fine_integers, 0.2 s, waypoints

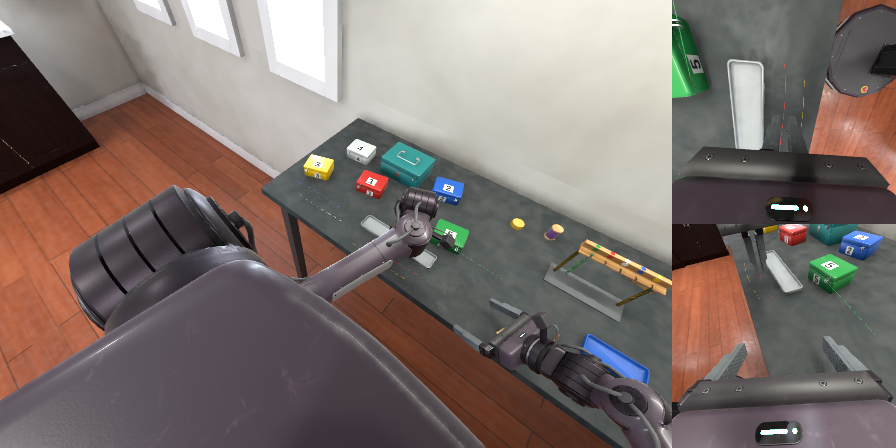R 500 14 904, 13 81 -57, 99 -15 0, 110. L 487 244 904, 0 0 -100, -99 -16 0, 10. Camera 103 56 1573, 38 46 -80, 77 -64 0
50043,1370,90397,-17820,-15299,-9361,11000,48743,24389,90404,23921,-20305,-24,1001

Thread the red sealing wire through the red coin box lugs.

50033,1411,90394,-17935,-15252,-9316,11000,48726,24420,90407,23926,-20299,-26,1001
